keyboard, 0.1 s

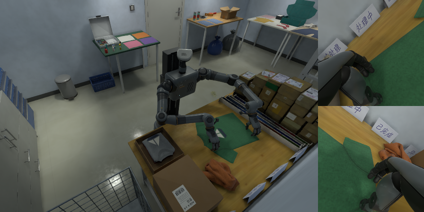R 411 1077 722, 0 100 0, 35 0 -94, 52, tips 17 13 124, 27 80 125, 6 81 125, -16 82 121. L 754 1078 852, 0 100 0, -36 0 93, 52, tips 17 -13 124, 27 -81 125, 6 -81 125, -16 -81 121. Base. Camera 1103, 0 68 73, 100 0 0

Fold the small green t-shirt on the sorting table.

R> f2 L> f2
